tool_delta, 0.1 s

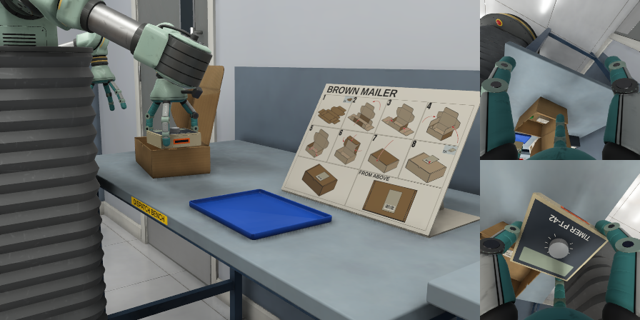R -180 192 1261, 1 100 0, -88 1 -48, 119, tips 0 -67 148, 60 33 147, -58 33 147. L -481 166 1772, 12 99 -7, -1 8 100, 142, tips 0 82 147, 71 -41 147, -72 -41 146. Base. Camera 1125, 0 20 98, 100 0 0

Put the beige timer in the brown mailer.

R420514499499500504486t500516501i476487501m525487501 L500500500500500500500t500500500i500500500m500500500 B500500500
